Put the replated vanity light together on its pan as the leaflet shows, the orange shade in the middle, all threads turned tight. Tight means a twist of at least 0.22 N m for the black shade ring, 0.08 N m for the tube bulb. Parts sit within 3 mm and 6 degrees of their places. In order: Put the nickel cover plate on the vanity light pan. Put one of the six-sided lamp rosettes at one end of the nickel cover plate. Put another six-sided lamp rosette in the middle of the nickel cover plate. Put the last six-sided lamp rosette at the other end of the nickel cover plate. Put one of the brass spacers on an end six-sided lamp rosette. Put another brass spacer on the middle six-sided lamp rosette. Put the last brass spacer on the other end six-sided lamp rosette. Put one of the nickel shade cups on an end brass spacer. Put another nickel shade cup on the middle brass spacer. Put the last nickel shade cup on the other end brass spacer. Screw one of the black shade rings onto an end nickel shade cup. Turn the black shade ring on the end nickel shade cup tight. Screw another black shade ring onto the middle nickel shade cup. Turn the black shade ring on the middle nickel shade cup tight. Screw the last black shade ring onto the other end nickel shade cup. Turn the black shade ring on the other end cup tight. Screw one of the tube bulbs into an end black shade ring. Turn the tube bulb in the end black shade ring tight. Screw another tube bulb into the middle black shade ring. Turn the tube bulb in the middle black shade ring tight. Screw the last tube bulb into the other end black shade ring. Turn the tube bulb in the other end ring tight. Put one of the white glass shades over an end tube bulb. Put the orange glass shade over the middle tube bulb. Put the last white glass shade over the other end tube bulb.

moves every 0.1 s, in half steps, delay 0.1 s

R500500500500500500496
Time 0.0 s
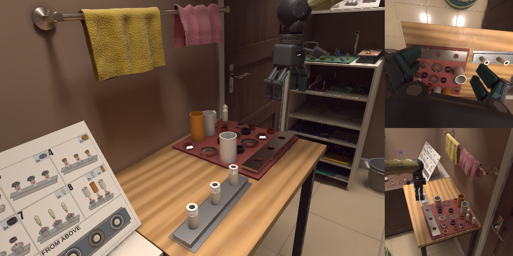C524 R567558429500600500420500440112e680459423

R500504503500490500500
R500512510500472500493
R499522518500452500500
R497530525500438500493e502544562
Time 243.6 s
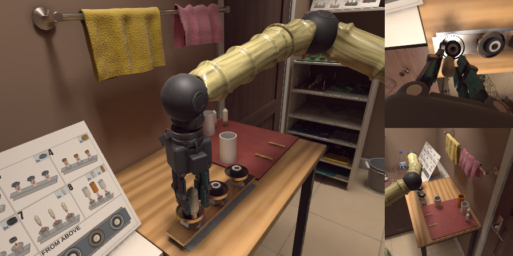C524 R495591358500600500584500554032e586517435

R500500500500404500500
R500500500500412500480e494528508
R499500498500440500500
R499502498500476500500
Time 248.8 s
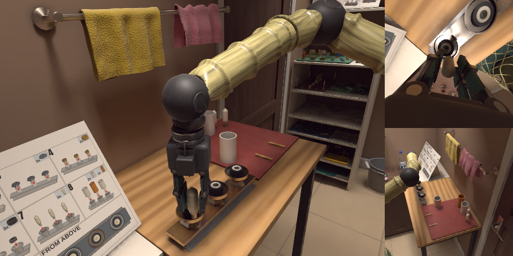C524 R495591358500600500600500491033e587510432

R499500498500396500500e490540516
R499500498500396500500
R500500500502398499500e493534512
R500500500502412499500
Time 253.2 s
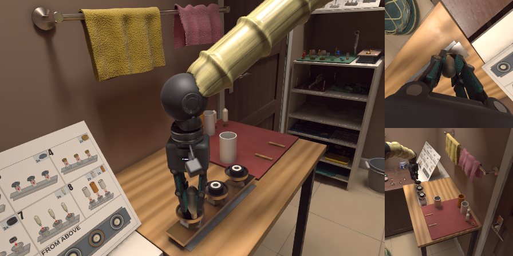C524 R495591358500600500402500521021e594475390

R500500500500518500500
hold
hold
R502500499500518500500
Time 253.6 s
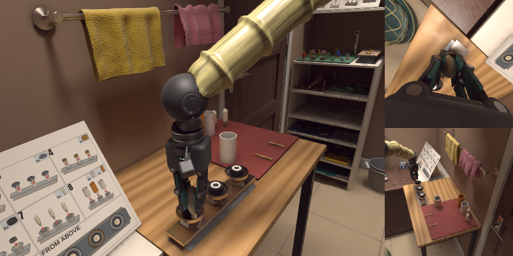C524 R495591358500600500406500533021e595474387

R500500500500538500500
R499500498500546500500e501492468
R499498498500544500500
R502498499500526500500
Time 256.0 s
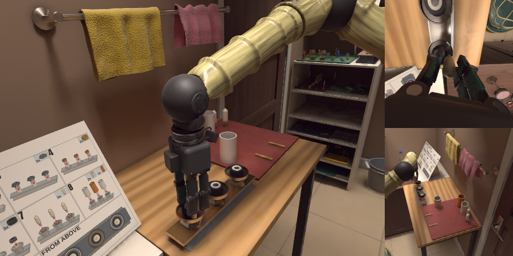C524 R495591358499600500558500418033e589500425

R501500498502408499500
R500502500500430500480e493530519
R500500500500456500500
hold
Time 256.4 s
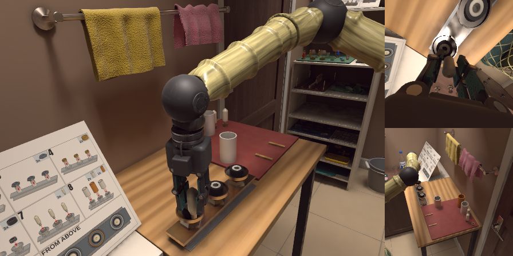C524 R495591358500600500595500468025e588509430

hold
R499500498
R499500498500528500500
R499500498500572500500e506474484
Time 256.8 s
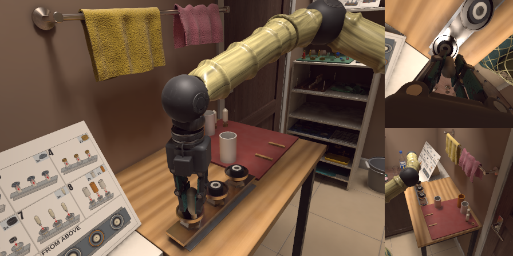C524 R495591358500600500595500468022e588509431

R502500499500600500500
R502500499500608500500e508458470
R499498498501598502500
R499498498502574499500e505470475
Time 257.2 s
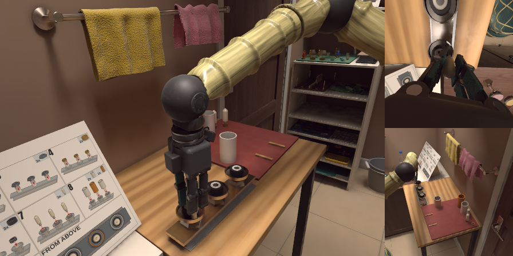C524 R495592358500600500549500413022e589502426

R500500500500558500500
R500500500500552500500
R502500499500542500500
hold
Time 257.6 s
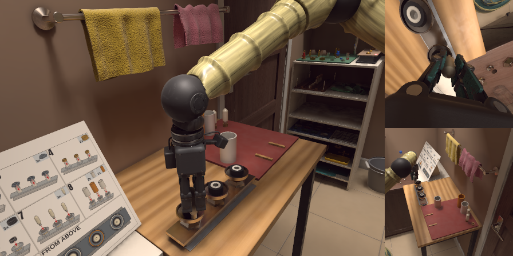C524 R495592358500600500506500400022e590496421

R500500500500504500500
hold
hold
R500500500500520500500e501498498
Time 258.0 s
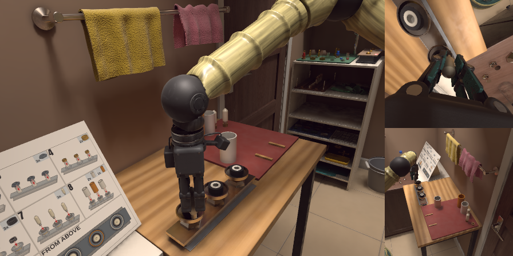C524 R495592358500600500501500400022e590494419

R500500500500540500500
R500498500500546500500
R500498500500544500500
R500500500500526500500e503490489
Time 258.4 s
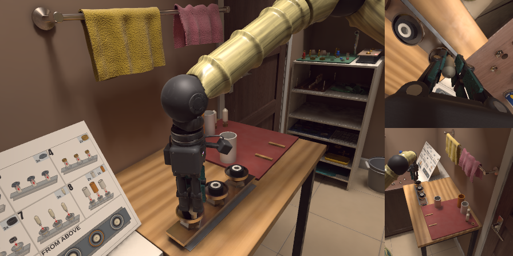C524 R495592358500600500473500404022e591492417

hold
R500500500
hold
R500500500502504499500
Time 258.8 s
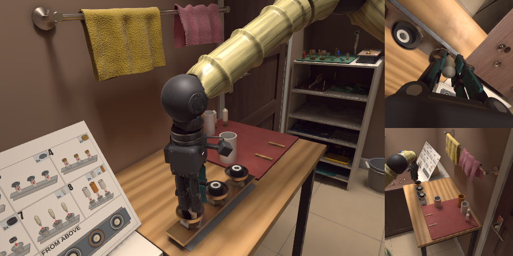C524 R495592358500600500466500406022e591490415

R500500500500520500500
R500500500500538500500e504486486
R502500499501546502500
R500500500501544502500
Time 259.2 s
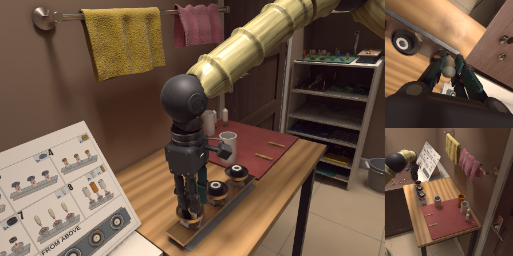C524 R495592358500600500448500415022e591489413

R500500500500526500500
hold
hold
R500498500500520500500e500496492
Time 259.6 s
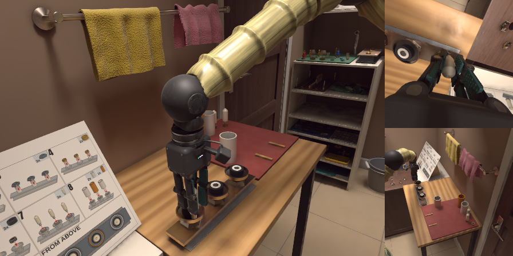C524 R495592358500600500435500424022e592486410

R500498500500540500500
R500498500502546499500
R500500500502542499500e503484474
R500500500500526500500
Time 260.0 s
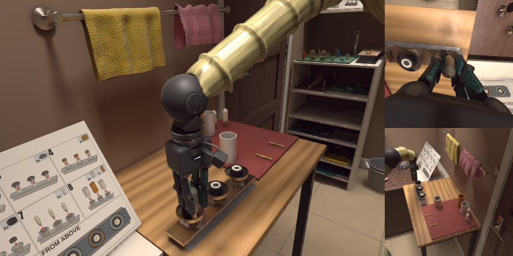C524 R495591358500600500416500445022e593483406

R500500500500510500500
hold
hold
R500500500500520500500
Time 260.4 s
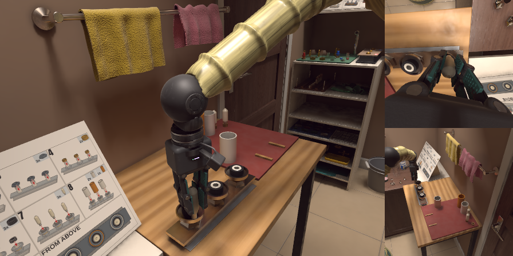C524 R495592358500600500412500452022e593482404

R500500500500540500500
R502498499501546502500e505482474
R502498499501542502500
R500498500500526500500
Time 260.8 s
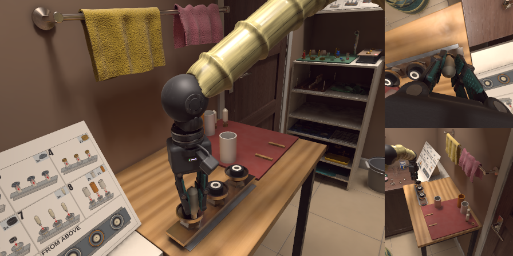C524 R495592358500600500402500479022e593479400

R500500500
hold
hold
R500498500500520500500
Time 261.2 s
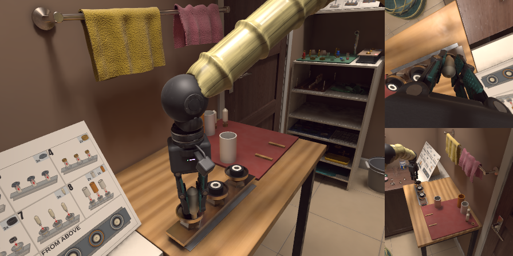C524 R495592358500600500401500486022e594478398

R500498500500540500500
R500498500500546500500e503486470
R500500500500544500500
R500500500500526500500
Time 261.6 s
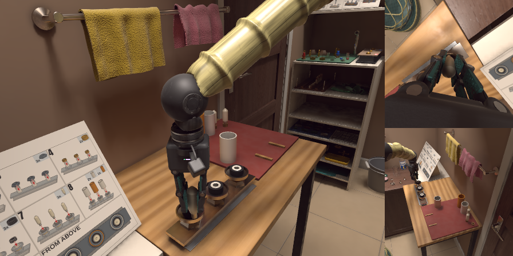C524 R495591358500600500401500514022e594476393

R500500500502508501500
hold
R500500500500500500500
R500500500500504500500
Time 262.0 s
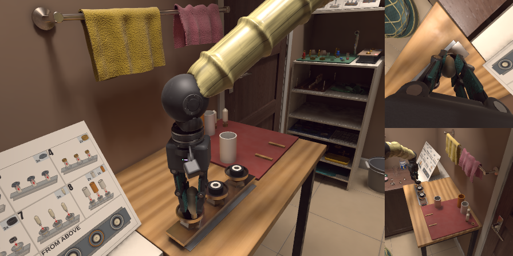C524 R495592358500600500402500522022e595475390

R500498500500520500500e500496492
R500498500500536500500
R500500500500544500500
R502500499500544500500
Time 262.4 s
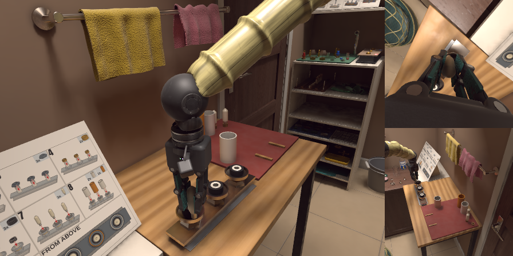C524 R495592358500600500408500540022e595474388

R502500499500528500500
hold
hold
R499498498500518500500e501498489
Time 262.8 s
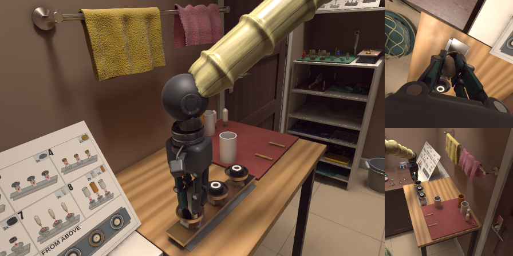C524 R495592358500600500417500555022e595472383

R499498498500540500500
R499500498500546500500
R499500498500544500500e502494470
R502500499500526500500
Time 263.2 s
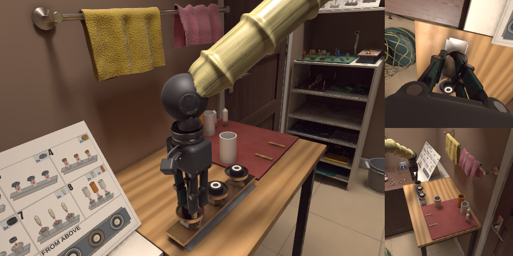C524 R495592358500600500435500576022e595471377

R502498499500508500500
hold
hold
R499502498500464500511
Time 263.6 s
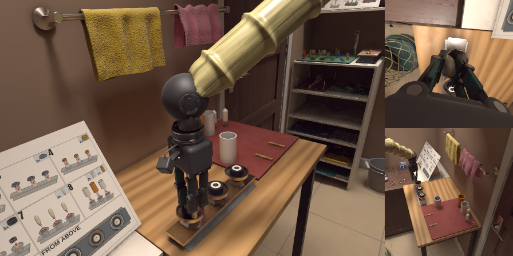C524 R495591358500600500441500581022e596470375

R500502500500424500500e495514560
R500502500499402498500
R501500502499390498500e491530588
R500500500499384498500
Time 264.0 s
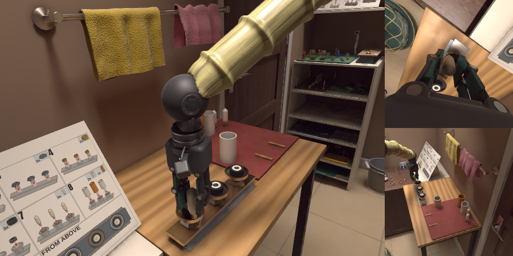C524 R495592358500600501406500534033e595473385

R500500500499384498500e492540584
R500500500498384501500
R500502500498384501500e490544572
R500502500499384498500e488548566
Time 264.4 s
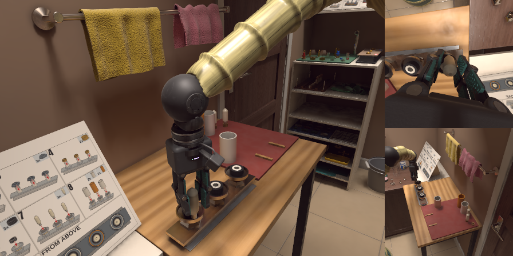C524 R495591358500600500415500448033e593481403

R499502498499386498500e489550560
R500500500500386500500e489550555
R500500500500388500500
R500500500500390500500e490548543
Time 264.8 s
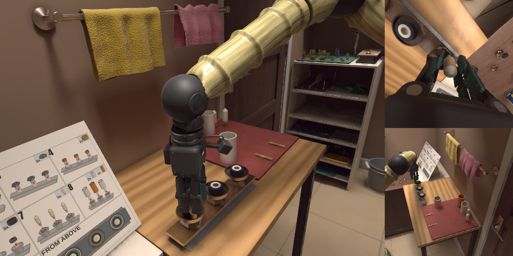C524 R495591358500600500486500401033e591492417

R499502498500390500500
R500502500500392500500e490546536
R502500499500394500500e489546534
R502502499499400498500
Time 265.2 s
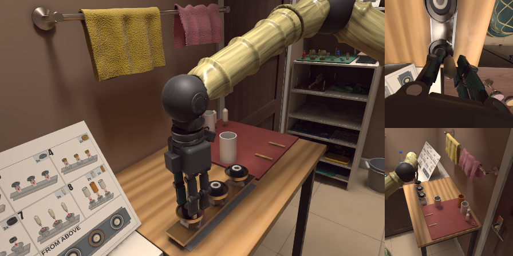C524 R495591358500600500564500423033e589502426

R500502500502408499479e492538521
R499500498500436500500
R500500500500472500500
hold
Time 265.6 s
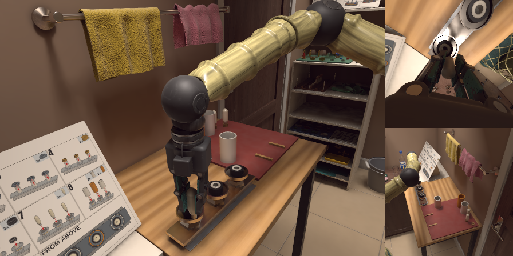C524 R495592358500600500596500471022e587510431

hold
R500500500500530500500
R500500500500574500500e504474484
R499498498500600500500
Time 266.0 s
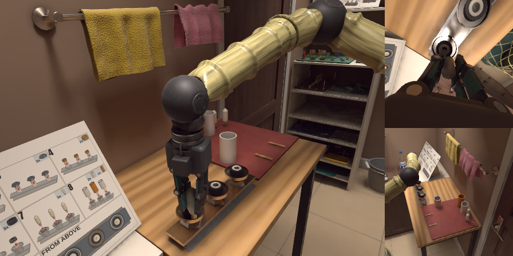C524 R495592358500600500590500456022e588509430

R500498500500608500500e507456469
R502498499502596501500
R502500499502574501500e505468475
R500498500500558500500
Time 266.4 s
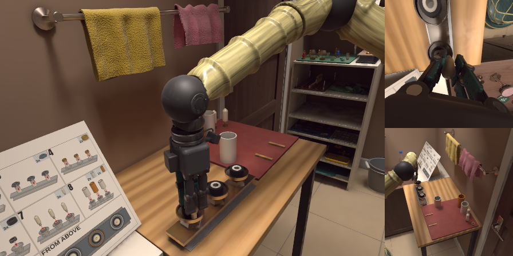C524 R495592358500600500535500406022e589500424

R500500500500552500500
R500500500500542500500
hold
R500498500500504500500
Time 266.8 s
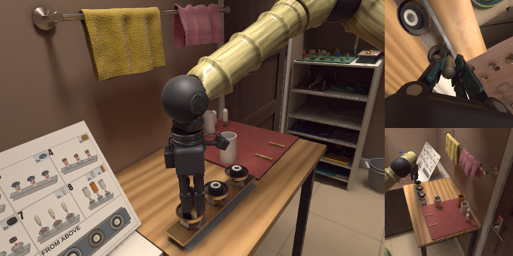C524 R495592358500600500501500400022e590495420

hold
hold
R500498500500520500500e501496496
R500500500500540500500
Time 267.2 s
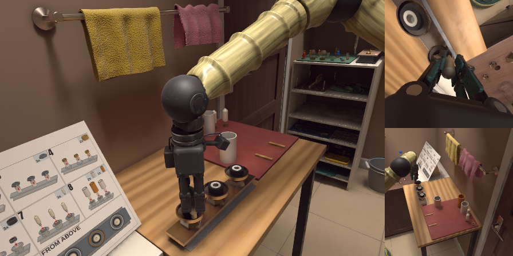C524 R495592358500600500499500400022e590495420

R500500500500546500500
R500500500502542499500e502482480
R500498500502526499500
hold
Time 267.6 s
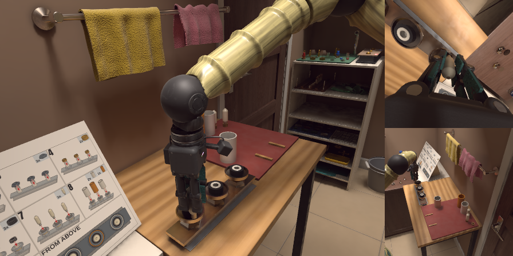C524 R495592358500600500467500406022e591492416

hold
R500500500501520502500
R500500500501540502500e505484482
R500500500500546500500
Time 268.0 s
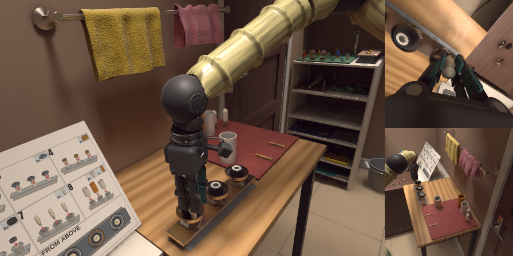C524 R495592358500600500456500410022e591490415

R500500500500544500500
R500498500500528500500
hold
hold
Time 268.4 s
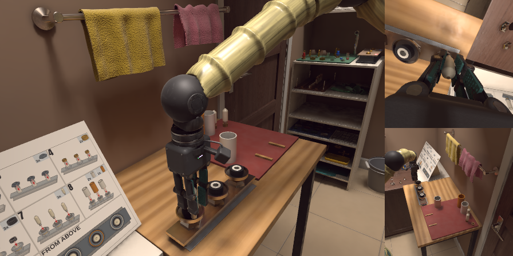C524 R495592358500600500435500424022e592487411

R500500500500520500500e500494492
R500500500502540499500
R500500500502546499500
R500500500501542502500e504484478
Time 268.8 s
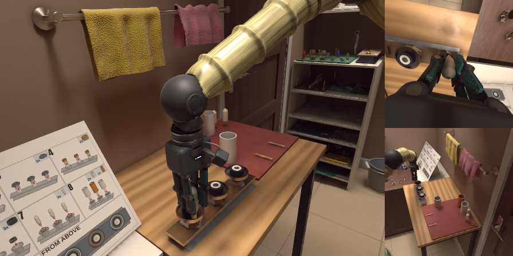C524 R495592358501600500421500439022e592485408

R502498499501526502500
hold
R500500500
hold
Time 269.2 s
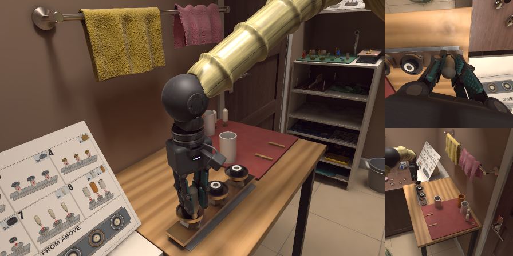C524 R495591358500600500412500452022e593482405

hold
hold
R500500500500520500500
R500498500500540500500
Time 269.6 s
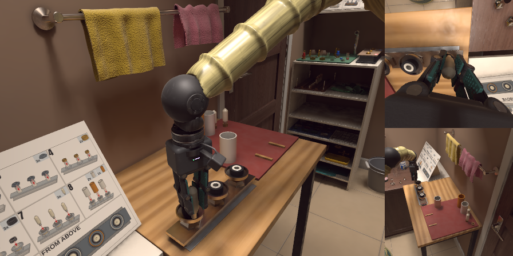C524 R495592358500600500411500454022e593483405

R500498500500546500500e504484472
R500498500502544499500
R500500500502526499500
hold
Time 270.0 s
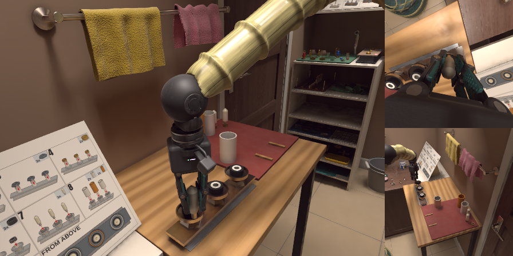C524 R495592358500600500401500485022e593479399

R500500500500502500500
hold
hold
R500498500500518500500e502494493
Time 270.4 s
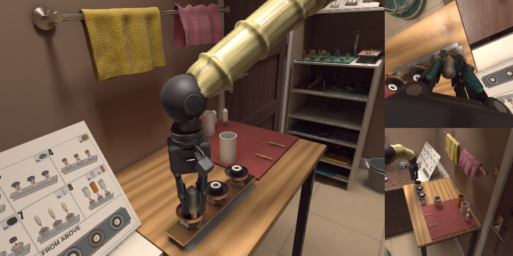C524 R495592358500600500401500487022e593479398

R500498500500538500500
R502498499501546502500
R502500499502544501500e505486469
R500500500500528500500
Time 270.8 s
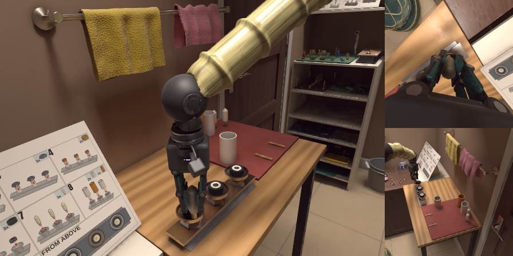C524 R495592358500600500401500514022e594476394

R500500500
hold
hold
R499500498502520499500
